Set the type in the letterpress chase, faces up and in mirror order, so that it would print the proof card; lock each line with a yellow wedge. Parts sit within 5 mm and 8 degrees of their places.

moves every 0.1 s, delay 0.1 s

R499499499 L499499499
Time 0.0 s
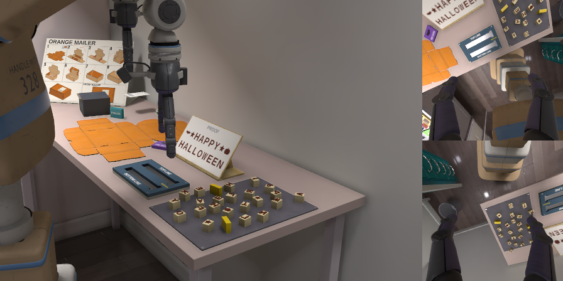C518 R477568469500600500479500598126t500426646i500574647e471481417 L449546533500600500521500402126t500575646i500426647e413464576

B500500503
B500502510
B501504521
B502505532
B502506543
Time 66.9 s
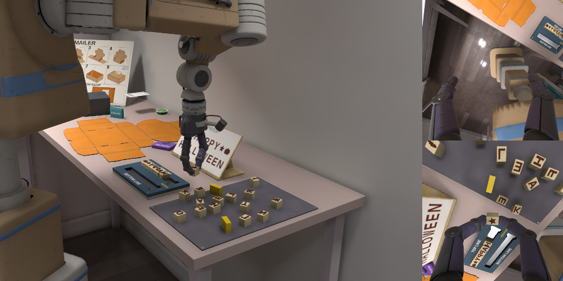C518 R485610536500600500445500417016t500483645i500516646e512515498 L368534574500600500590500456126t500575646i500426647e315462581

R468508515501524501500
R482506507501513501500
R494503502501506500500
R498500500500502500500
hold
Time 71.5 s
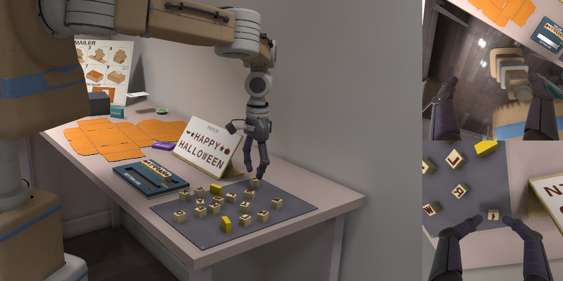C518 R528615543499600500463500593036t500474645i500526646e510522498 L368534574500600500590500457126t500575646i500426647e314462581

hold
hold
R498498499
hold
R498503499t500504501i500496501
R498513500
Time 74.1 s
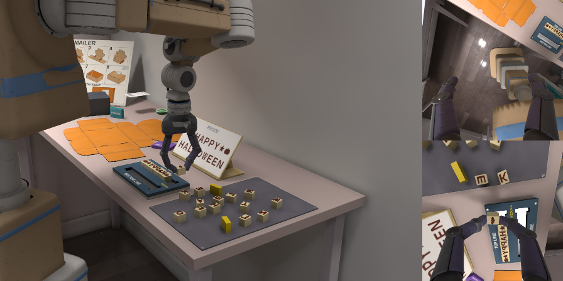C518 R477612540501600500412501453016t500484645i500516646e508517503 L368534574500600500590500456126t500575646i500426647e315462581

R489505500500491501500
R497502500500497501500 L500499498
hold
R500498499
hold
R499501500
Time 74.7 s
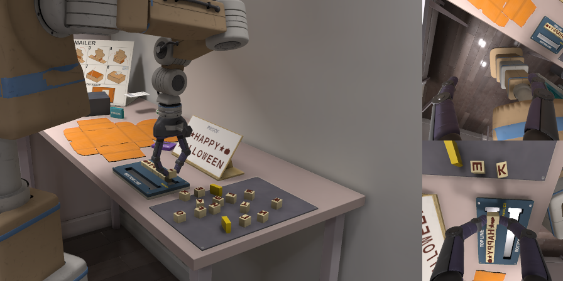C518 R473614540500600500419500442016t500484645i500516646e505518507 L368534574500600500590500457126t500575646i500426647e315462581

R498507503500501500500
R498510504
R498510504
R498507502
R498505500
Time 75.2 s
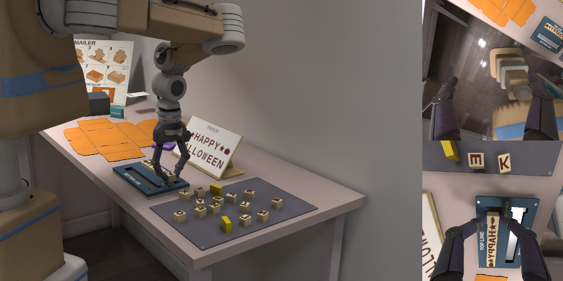C518 R472619542500600500418500443016t500484645i500517646e503521509 L368534574500600500590500457126t500575646i500426647e315462581

R499502499
hold
hold
R499499500t500513495i500480492
Rt500499500i500499500
Rt500498500i500502500
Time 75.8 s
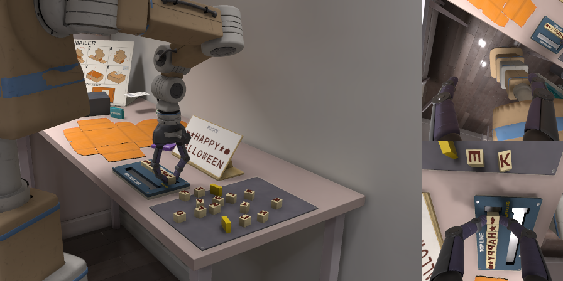C518 R472619542500600500418500443017t500483646i500517646e503522509 L368534574500600500590500457126t500575646i500426647e315462581

Rt500496500i500504500
R499493499t500493500i500508500
R500487499t500492500i500509500
R502482497t500495500i500506500
R507482493i500502500
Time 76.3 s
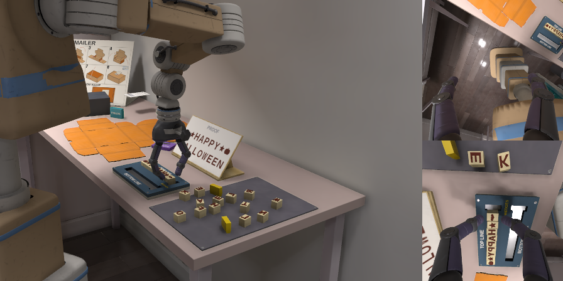C518 R472616542500600500418500443034t500474646i500525646e503521509 L368534574500600500590500457126t500575646i500426647e315462581

R518487484500497500500
R529491474500495500500
R539495465500494500500
R546495460500493500500
R547496459500492500500e522488450
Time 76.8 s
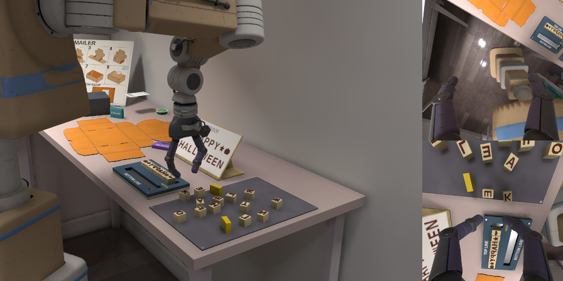C518 R485611531500600500422500437036t500474646i500526646e512516496 L368534574500600500590500457126t500575646i500426647e315462581

R547497458500492500500e518489447
R547498458500492499500
R548500458499492499500
R548501458499492500500
R545502460500492500500
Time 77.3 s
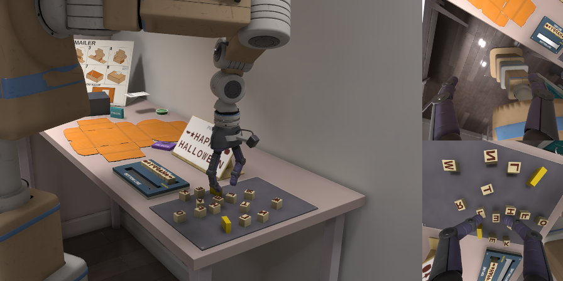C518 R510611510500600500432500427036t500474646i500526646e521512469 L368534574500600500590500457126t500575646i500426647e315462581

R541505463500493499500
R535508469500494499500
R523508479500496499500
R513506488500497499500
R504503496
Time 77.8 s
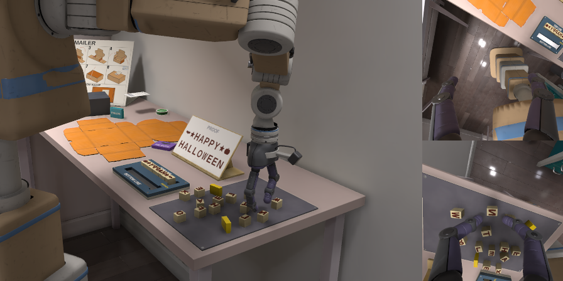C518 R528615495500600501439501421036t500474646i500526646e520512452 L368534574500600500590500456126t500575646i500426647e314462581

R500500499
hold
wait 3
R497498500
hold
R498498500
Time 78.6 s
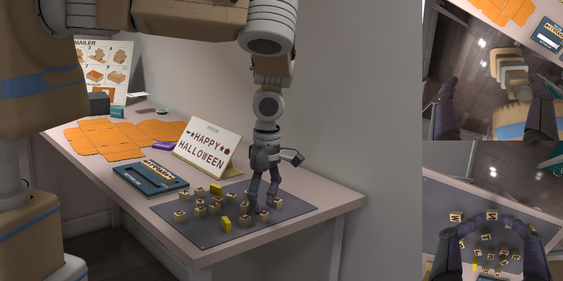C518 R528616495501600500440501420036t500474646i500526646e520512452 L368534574500600500590500456126t500575646i500426647e315462581

hold
hold
R499508500t500505500i500495500
R499517500
R499514500
R499504500500500500500t500504500i500495500
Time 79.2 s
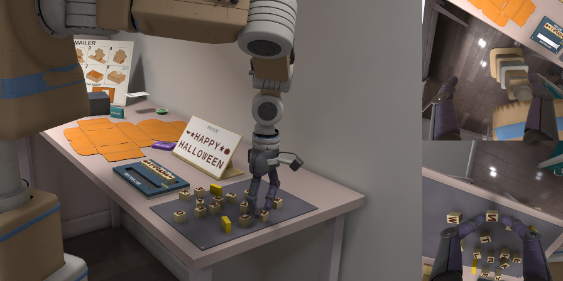C518 R528619495500600500440500420029t500477646i500523646e520514454 L368534574500600500590500457126t500575646i500426647e315462581

Rt500504500i500495500
R499497499t500504500
R499489500500500500500t500504500i500495500
R498481500t500505498i500492497
R495476502t500514494i500478490
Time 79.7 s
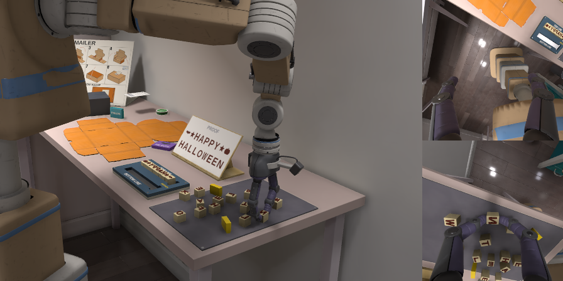C518 R528620495500600500440500420020t500481646i500518647e520514454 L368534574500600500590500457126t500575646i500426647e314462581

R490476506500501500500t500522489i500467482
R479481516500502500500t500524488i500465480e502493511
R466488526500503500500t500524488e503495526
R454493535499505500500
R447494539500506500500
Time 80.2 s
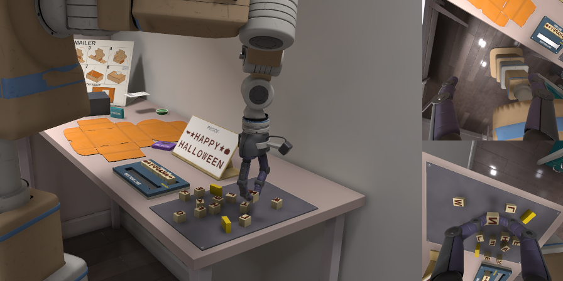C518 R521610501500600500438501421016t500483645i500516646e521510456 L368534574500600500590500457126t500575646i500426647e315462581

R446494540500506500500
R444495541500506501500
R444496541500506501500
R444497542500506500500e480504563
R443498542500506500500e473504564
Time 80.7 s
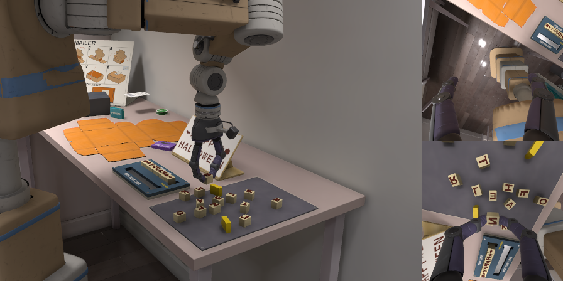C518 R494608522500600500430500428016t500484645i500516646e518513482 L368534574500600500590500457126t500575646i500426647e315462581

R445499541500506500500e468504559
R445500541501506501500
R446501540501505501500
R445502541501505500500
R445504540500506500500
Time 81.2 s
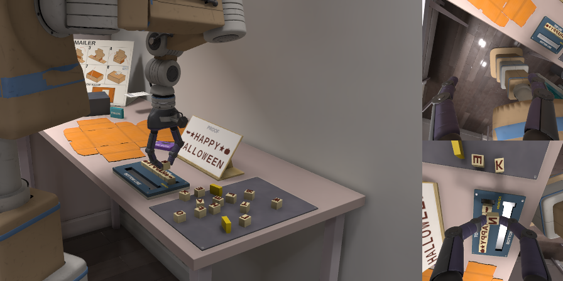C518 R466609543500600500424500436016t500484645i500516646e501515512 L368534574500600500590500457126t500575646i500426647e315462581

R450506536500505500500
R459508530501504500500
R472508520501503500500
R486506510
R495503503
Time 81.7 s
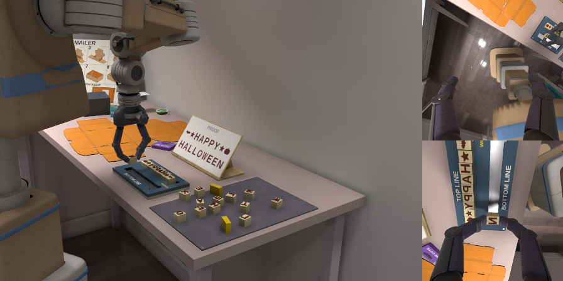C518 R443613560500600499418500442016t500484645i500516646e478520528 L367534574500600500590500456126t500575646i500426647e315462581

hold
hold
R501499499501500500500
hold
hold
